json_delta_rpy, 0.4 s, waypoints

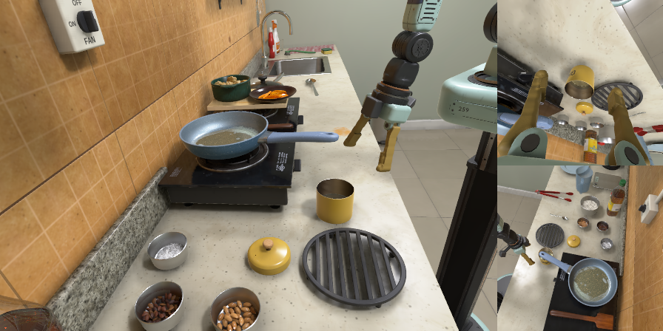R 277 -139 983, 25 -15 -96, 28 96 -8, 100. Camera 796 212 1310, -46 -74 -49, -82 57 -10

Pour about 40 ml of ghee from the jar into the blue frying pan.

{"arm": {"position": {"x": 12.2, "y": -18.5, "z": -37.3}, "rotation": {"roll": -8.3, "pitch": -9.0, "yaw": 21.3}}}
